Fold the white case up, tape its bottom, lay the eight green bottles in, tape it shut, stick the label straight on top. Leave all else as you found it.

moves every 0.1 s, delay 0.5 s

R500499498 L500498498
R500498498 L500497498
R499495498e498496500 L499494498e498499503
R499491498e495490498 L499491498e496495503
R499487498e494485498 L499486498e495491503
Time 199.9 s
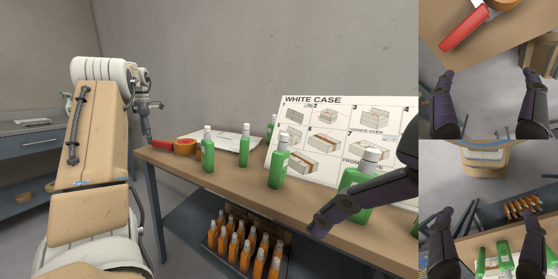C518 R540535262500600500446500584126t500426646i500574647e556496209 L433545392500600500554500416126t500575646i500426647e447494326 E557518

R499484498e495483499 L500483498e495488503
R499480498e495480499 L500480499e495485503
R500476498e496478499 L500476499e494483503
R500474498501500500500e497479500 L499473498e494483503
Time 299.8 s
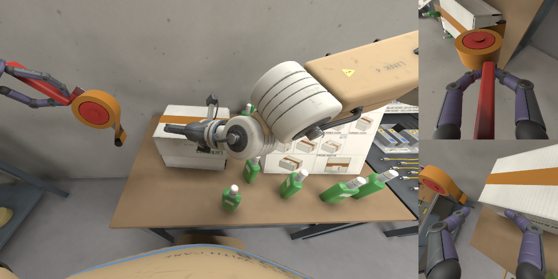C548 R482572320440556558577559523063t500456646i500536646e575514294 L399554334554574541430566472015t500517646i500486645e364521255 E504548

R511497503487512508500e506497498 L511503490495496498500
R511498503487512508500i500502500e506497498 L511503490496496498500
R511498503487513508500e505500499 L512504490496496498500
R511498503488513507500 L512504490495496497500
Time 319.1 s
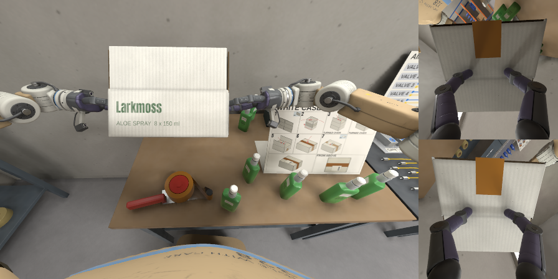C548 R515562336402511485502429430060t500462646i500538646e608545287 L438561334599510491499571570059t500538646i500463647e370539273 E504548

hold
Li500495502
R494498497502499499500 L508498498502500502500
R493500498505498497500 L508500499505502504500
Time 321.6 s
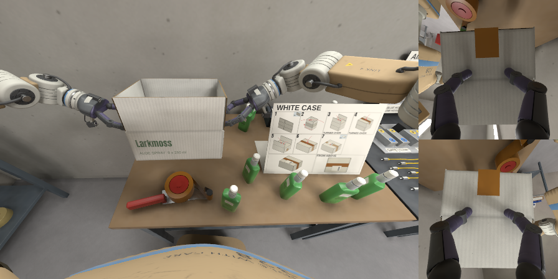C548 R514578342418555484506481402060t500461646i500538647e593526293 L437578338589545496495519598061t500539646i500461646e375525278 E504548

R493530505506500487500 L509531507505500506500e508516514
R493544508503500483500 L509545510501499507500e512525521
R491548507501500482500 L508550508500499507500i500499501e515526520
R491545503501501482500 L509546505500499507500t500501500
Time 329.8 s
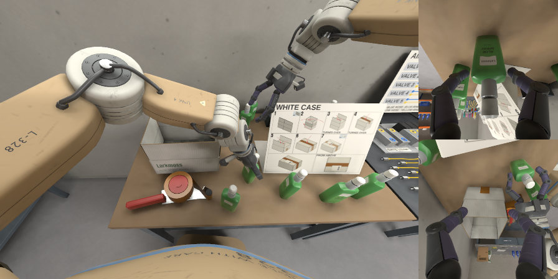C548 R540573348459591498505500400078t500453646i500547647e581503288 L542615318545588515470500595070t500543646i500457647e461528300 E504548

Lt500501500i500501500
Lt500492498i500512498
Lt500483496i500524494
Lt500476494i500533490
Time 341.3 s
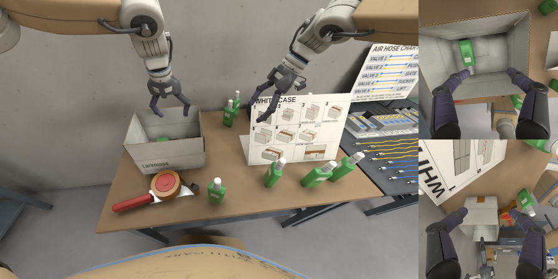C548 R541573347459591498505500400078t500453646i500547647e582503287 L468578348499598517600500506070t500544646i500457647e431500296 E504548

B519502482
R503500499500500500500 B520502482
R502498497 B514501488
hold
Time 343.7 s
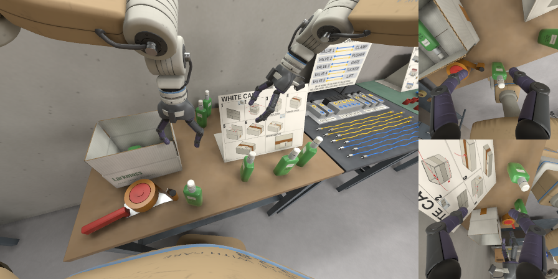C548 R540573348459591498505500400078t500453646i500547647e582503288 L481584313497599490599501486078t500547646i500453647e435499295 E504548

R499499498
L499499498
hold
L499500499
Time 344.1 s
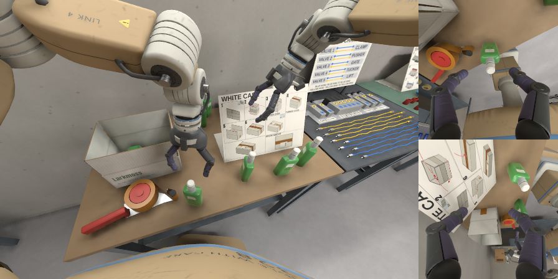C548 R540573348459591498505500400078t500453646i500547647e581503288 L488591296495597478598500478078t500547646i500453647e441505298 E504548

L497509499
L496519498500501500500
L496527496
L497531494
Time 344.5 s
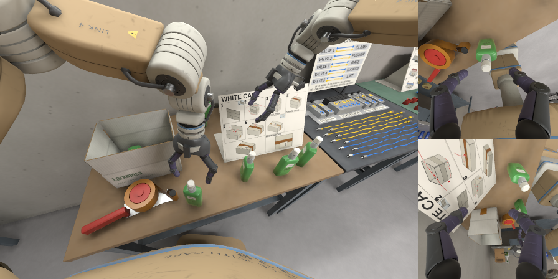C548 R540573348459591498505500400078t500453646i500547647e582503288 L488592295495597477597500478078t500547646i500453647e441506299 E504548

L497532494
L498529494
L498522495
L499516496
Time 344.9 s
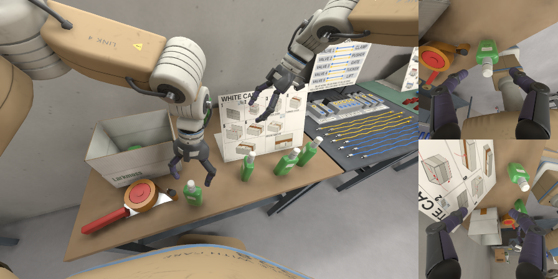C548 R540573348459591498505500400078t500453646i500547647e582503288 L487600295494597477597500477078t500547646i500453647e441510301 E504548

L499510497
L499506498
hold
hold
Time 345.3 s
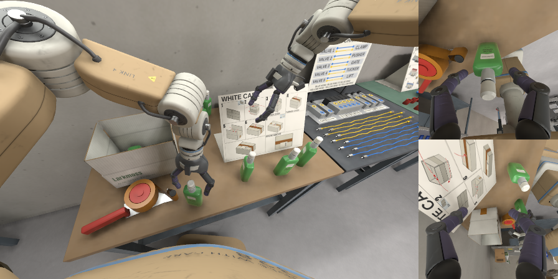C548 R540573348459591498505500400078t500453646i500547647e582503288 L487612293494597476597500477078t500547646i500453647e442518303 E504548

hold
Lt500495500i500505500
hold
Li500505500
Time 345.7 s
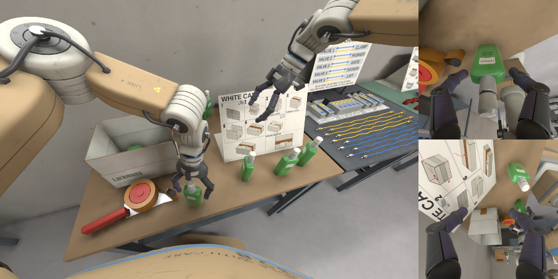C548 R540573348459591498505500400078t500453646i500547647e582503288 L487616292494597477597500477078t500547646i500453647e443521304 E504548

Lt500496500i500505500
Lt500496500i500505500
Lt500496500i500505500
Lt500495500i500505500
Lt500495500i500505500
Lt500495500i500499500
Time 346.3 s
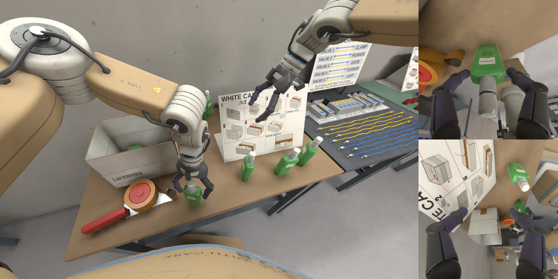C548 R540573348459591498505500400078t500453646i500547647e582503288 L487615293494597477597500477067t500542646i500459647e443521304 E504548

Lt500496499i500506499
Lt500488497i500520496
Lt500480495i500532491
L499496499t500478494i500534490
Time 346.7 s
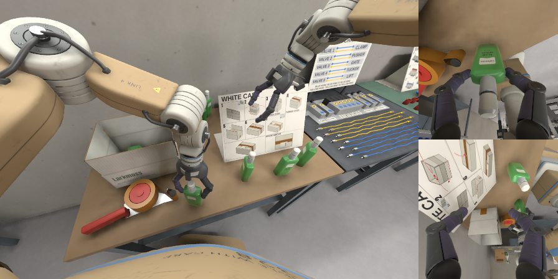C548 R540573348459591498505500400078t500453646i500547647e582503288 L487615293494597477597500477057t500536646i500463647e443521304 E504548

L499491499t500476493i500535489
L499483499
L500475498
L500466498t500477494
L500458499
L494454504
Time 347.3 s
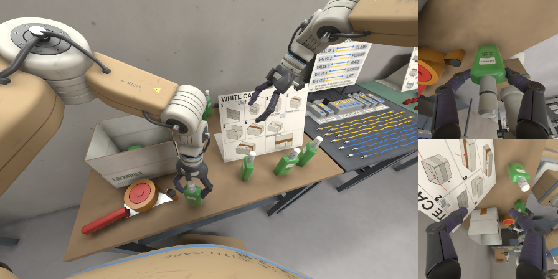C548 R540573348459591498505500400078t500453646i500547647e582503288 L487615293494597477597500477054t500535646i500465646e442520304 E504548

L485452513
L479452520e485464482
L478453522e490462477
L478452523e494467477
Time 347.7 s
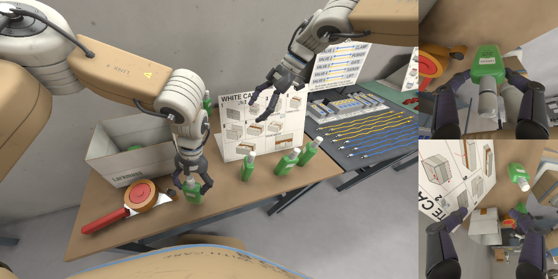C548 R540573348459591498505500400078t500453646i500547647e582503288 L487604292495597477597500477054t500535646i500465646e440511301 E504548

L478451523502498500500e498468475
L478455522506492501500e498470473
L478458522511486501500
L477465523514482501500
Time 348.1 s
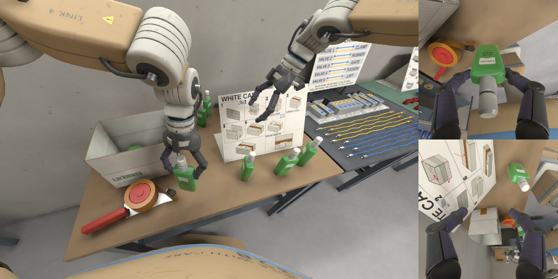C548 R540573348459591498505500400078t500453646i500547647e582503288 L481584299495597477597500477054t500535646i500465646e434497294 E504548

L475474527515480501500
L471483531516480502500e487492490
L467490535515481502500e486497494
L464497537514483501500e486502500
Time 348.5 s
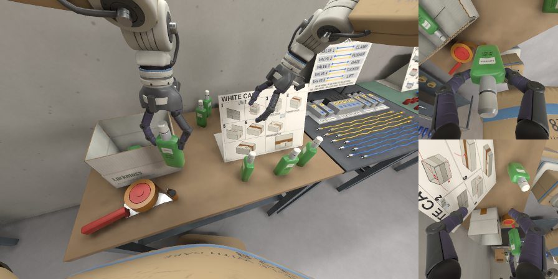C548 R540573348459591498505500400078t500453646i500547647e582503288 L471565309496598482599501485054t500535646i500465646e430484283 E504548

L463503539512485501500
L467505536509490501500
L473505529505495501500
L482503518
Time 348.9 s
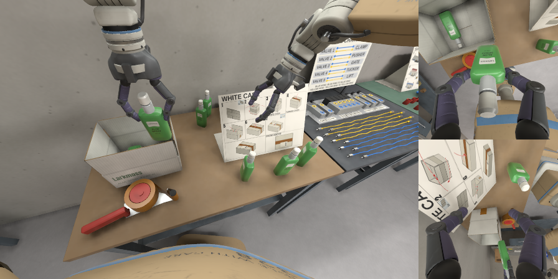C548 R540573348459591498505500400078t500453646i500547647e582503288 L461555322497600503599502513054t500535646i500465646e423481278 E504548

L493501507
L499499500
hold
hold
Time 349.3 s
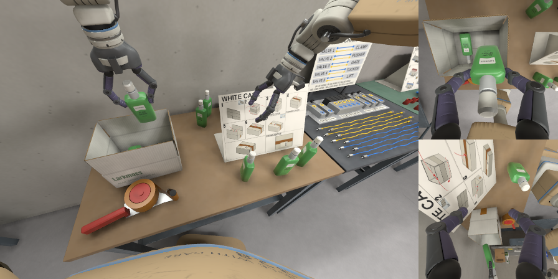C548 R540573348460591498505500400078t500453646i500547647e582503288 L446556338495599516595500531054t500535646i500465646e418483281 E504548

hold
L501499499
L502499499
hold
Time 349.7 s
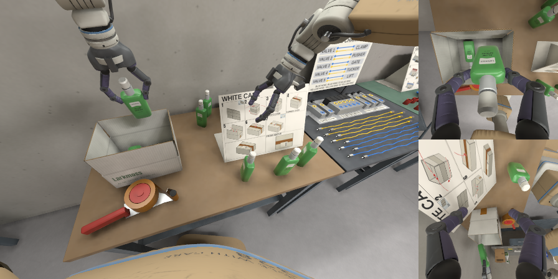C548 R540573348460591498505500400078t500453646i500547647e582503287 L443557342494598517595500531054t500535646i500465646e418484281 E504548

hold
hold
L501513501t500478494i500533490
L502529504t500480495i500530492
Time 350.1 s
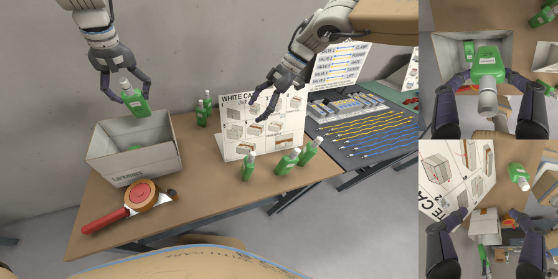C548 R540573348460591498505500400078t500453646i500547647e582503288 L443557342494598517595500531054t500535646i500465646e418484281 E504548

L503542506t500481496i500528493
L503546506t500482496i500527493e494528524
L502550505t500483496i500526493
L503551505i500525494e496535524
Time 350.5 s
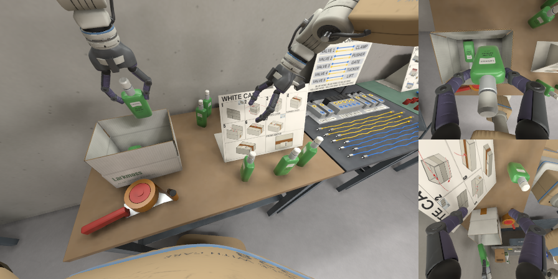C548 R540573348459591498505500400078t500453646i500547647e582503288 L443559342494598517595500531054t500535646i500465646e418485283 E504548

L502549505t500484497e498537522
L501547505i500524494
L499544506e500535517
L498539506e500533514
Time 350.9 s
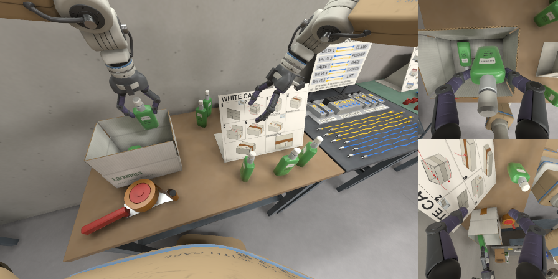C548 R540573348460591498505500400078t500453646i500547647e582503287 L444580345494599516595500531054t500535646i500464646e416496291 E504548

L498531505
L498525504
L498518504
L499512502
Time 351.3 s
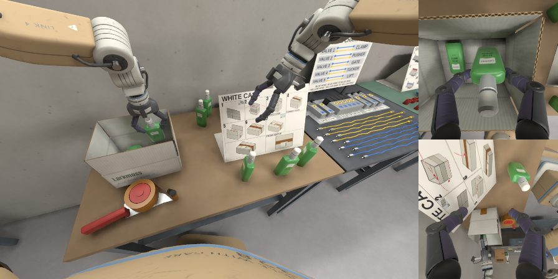C548 R540573348460591498505500400078t500453646i500547647e582503287 L445600348494599516595500531054t500535646i500465646e415510299 E504548

L502509492
L506507481
L507509477
L507513478
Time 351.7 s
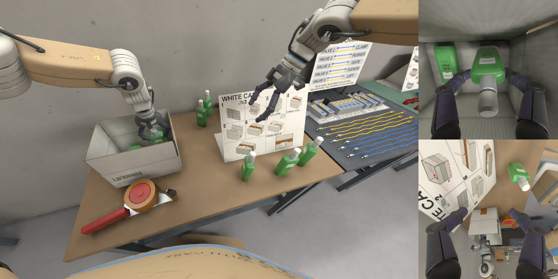C548 R540573348460591498505500400078t500453646i500547647e582503287 L444612351494598516595500531054t500535646i500465646e415519302 E504548

L505515485
L503518490
L501520495
L500521497
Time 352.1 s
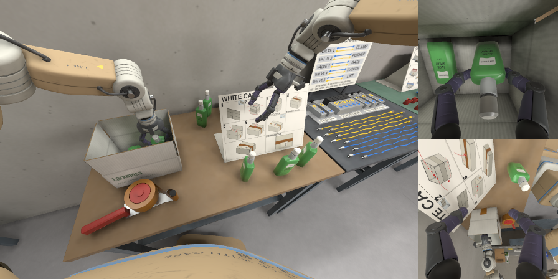C548 R540573348459591498505500400078t500453646i500547647e582503287 L446616346494598517595500531054t500535646i500465646e414520303 E504548

L501523497
L502522496e501522503
L501517495e500519502
L500510496e499512501
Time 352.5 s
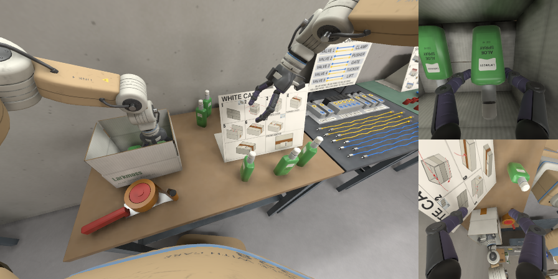C548 R540573348460591498505500400078t500453646i500547647e582503288 L447624341494598517595500531054t500535646i500465646e414525304 E504548

hold
hold
hold
L500501498t500488498i500518497
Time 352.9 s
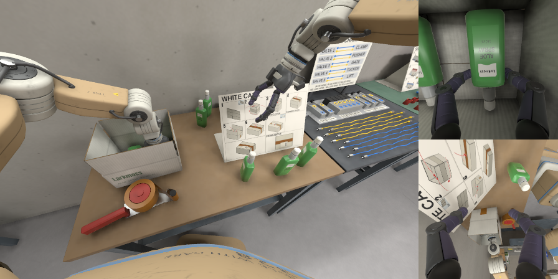C548 R540573348460591498505500400078t500453646i500547647e582503287 L448634340494598517595500531054t500535646i500465646e414533305 E504548

Lt500496499i500506499
Lt500501500i500499500
Lt500503500i500497500
Lt500505500i500496500
Lt500512500i500489500
Lt500513500i500491500
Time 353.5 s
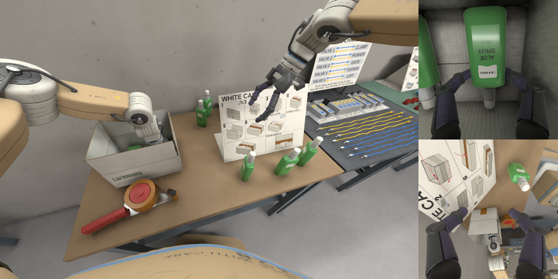C548 R540573348459591498505500400078t500453646i500547647e582503288 L448634341494598517595500531055t500536646i500464646e414534305 E504548

hold
Lt500506499i500498500
hold
hold
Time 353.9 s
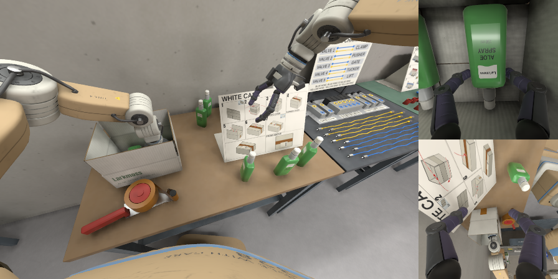C548 R540573348460591498505500400078t500453646i500547647e582503287 L448635340494598517595500531066t500542646i500459646e414534305 E504548

Lt500500501
L501497499t500499500
L500492499t500498500
L499486500t500498500
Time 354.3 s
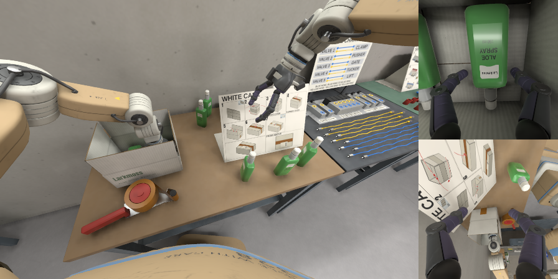C548 R540573348460591498505500400078t500453646i500547647e582503287 L447635340494598517595500531082t500552646i500453646e414534305 E504548

L498475500t500498500
L496464501t500498500
L493454501
L492449500
L491445500
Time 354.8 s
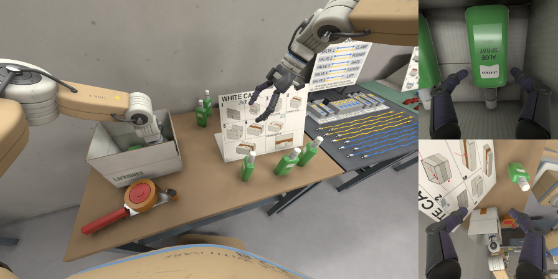C548 R540573348460591498505500400078t500453646i500547647e582503287 L447633340494598517595500531081t500550646i500453646e414532305 E504548

L491445501
L491444502
L492445501e502465486
L492446501e506463484
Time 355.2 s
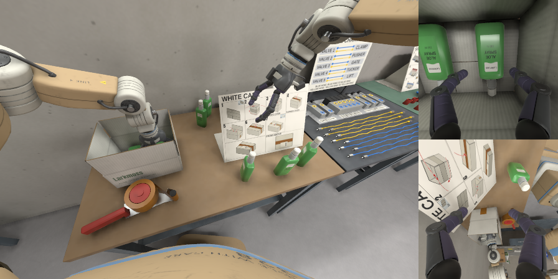C548 R540573348459591498505500400078t500453646i500547647e582503287 L445618341495598517595500531079t500548646i500453646e409521302 E504548

L496447500499498499500e511465484
L519461494496490495500e521476492
L544479488493480491500e530490503
L558491485491475489500e534498509
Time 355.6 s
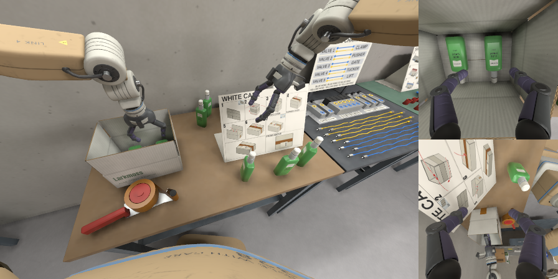C548 R540573348460591498505500400078t500453646i500547647e582503288 L442595342495598517595499531079t500548646i500453646e406508296 E504548

L560498485490475488500e530505511
L559503486491475488500
L559508486491474487500
L558512487491475487500
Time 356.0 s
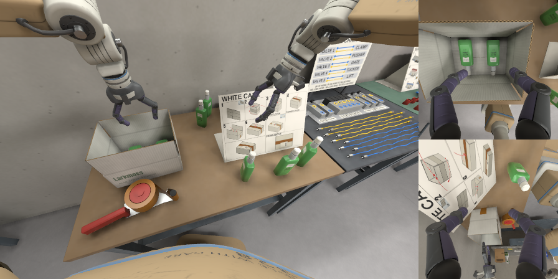C548 R540573348460591498505500400078t500453646i500547647e582503288 L446577341498599514591496540079t500548646i500453646e413497292 E504548

L557514486492477488500
L557515485492477488500
L557516485492477488500
L556516485493478489500
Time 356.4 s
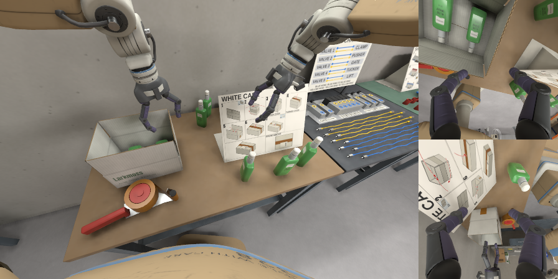C548 R540573348459591498505500400078t500453646i500547647e582503288 L471577335512599502569490572079t500548646i500453646e423501296 E504548

L556516484493480489500
L556514482494480489500
L554512482494481490500
L547510484496487493500
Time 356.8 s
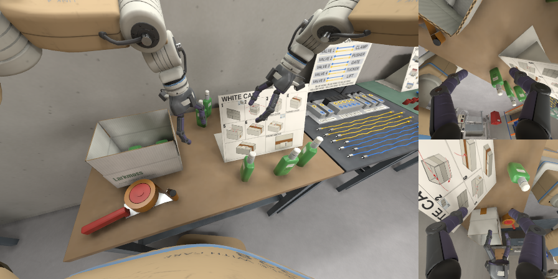C548 R540573348460591498505500400078t500453646i500547647e582503288 L495583330528596497539491592079t500548646i500453646e431511302 E504548

L535506488
L518502494
hold
L498499499
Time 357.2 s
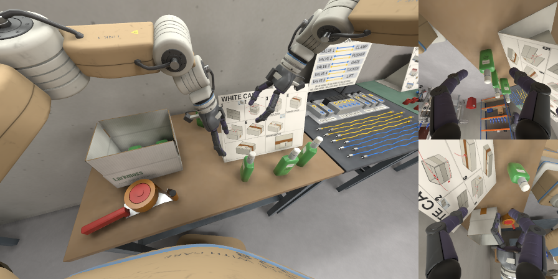C548 R540573348460591498505500400078t500453646i500547647e582503287 L520590323543590498510498600079t500548646i500453646e440522304 E504548

hold
L499501499
L501509499500498500500
L503518498500496500500
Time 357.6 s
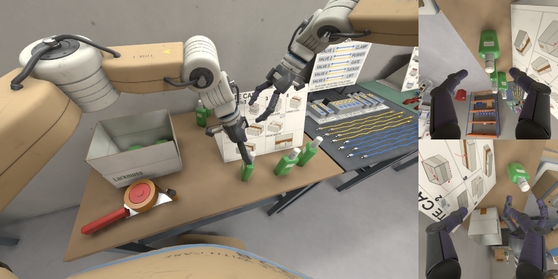C548 R540573348459591498505500400078t500453646i500547647e581503288 L532593320546589499502500600079t500548646i500453646e448525304 E504548

L506526498
L509531498
L510531499
L509529499
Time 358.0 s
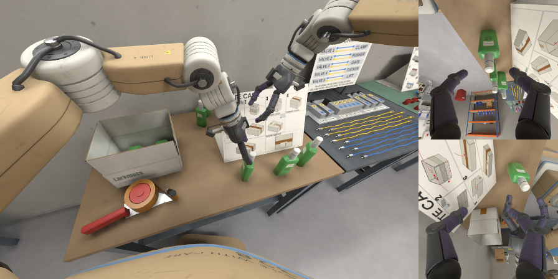C548 R540573348459591498505500400078t500453646i500547647e582503288 L532593320547588499502500600079t500548646i500453646e448526304 E504548

L506523499
L504516498
L502510499
L501504499
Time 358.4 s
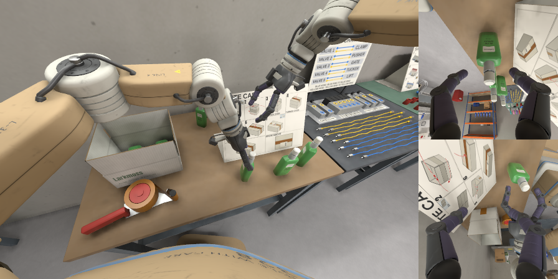C548 R540573348459591498505500400078t500453646i500547647e581503288 L536605320546589500498501600079t500548646i500453646e452534304 E504548

L499501499
hold
hold
hold
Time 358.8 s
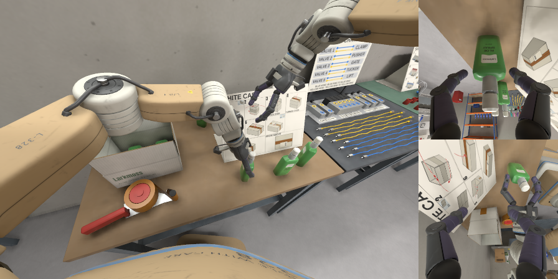C548 R540573348459591498505500400078t500453646i500547647e581503288 L539615320546589500498501600079t500548646i500453646e455539303 E504548

hold
hold
L498498499
L497498499
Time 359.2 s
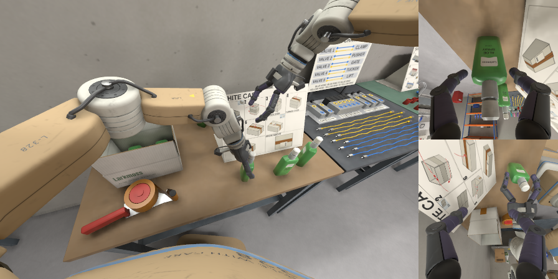C548 R540573348459591498505500400078t500453646i500547647e581503288 L539616320547589501498500600079t500548646i500453646e456539303 E504548

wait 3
Lt500496500i500505500
hold
Li500505500
Lt500497500i500505500
Lt500495500i500505500
Li500505500
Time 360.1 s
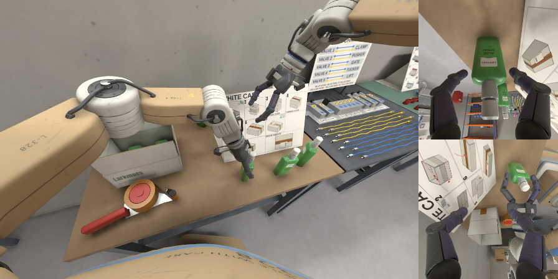C548 R540573348459591498505500400078t500453646i500547647e581503288 L538616320547589501498500600078t500548646i500453646e455539303 E504548

Lt500495500i500505500
Lt500495500i500505500
Lt500495500i500505500
Lt500499500i500501500
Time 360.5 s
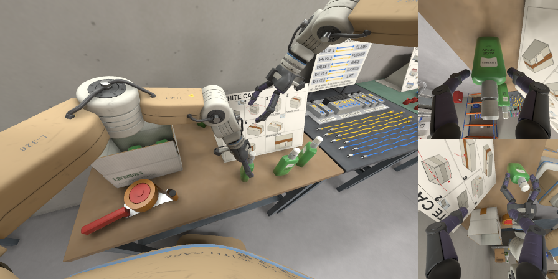C548 R540573348459591498505500400078t500453646i500547647e581503288 L538616320547589501498500600067t500543646i500459646e455539303 E504548

Lt500492499i500513498
Lt500483497i500525494
Lt500476494i500533489
Li500532490
